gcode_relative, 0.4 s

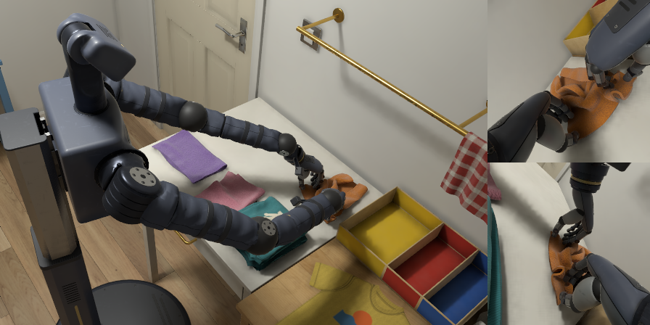R 710 -154 819, 21 -3 -98, 57 82 10, 18, tips 15 29 125, 21 62 126, 4 63 126, -12 64 122, -28 65 109. L 720 -21 818, 1 0 -100, -98 22 -1, 25, tips 15 -26 124, 21 -66 126, 4 -65 126, -13 -67 122, -27 -69 109. Base. Camera -91 -1002 2095, 35 63 -69, 90 -44 6

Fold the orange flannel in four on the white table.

T1 G91 G1 X3.1 Y4.5 Z-0.6 A0.0 B0.0 C0.0 S0.3
T1 M100 (thumb) 0.4 5.9 0.2
T1 M100 (index) 0.0 -6.0 -0.6
T1 M100 (middle) -0.2 -5.7 -0.7
T1 M100 (ring) 0.0 -6.0 0.1
T1 M100 (little) 0.1 -7.1 0.0
T2 G91 G1 X3.6 Y-0.8 Z0.0 A0.0 B0.0 C0.0 S8.1
T2 M100 (thumb) 0.0 -5.4 0.1
T2 M100 (index) 0.0 7.1 0.1
T2 M100 (middle) 0.1 6.4 -0.2
T2 M100 (ring) 0.0 6.0 0.0
T2 M100 (little) -0.1 6.0 0.0
